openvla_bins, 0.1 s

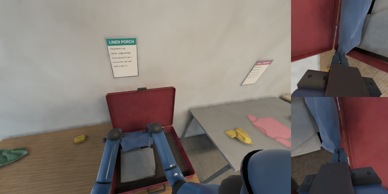R 24 294 821, -19 42 89, -14 -91 40, 8. L -207 321 787, -9 41 91, 16 90 -40, 8. Base. Head -12 38. Camera 985, 0 -79 -62

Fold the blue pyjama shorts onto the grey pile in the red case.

129 135 124 126 128 128 22 129 135 124 127 129 127 20 128 128 128 128 128
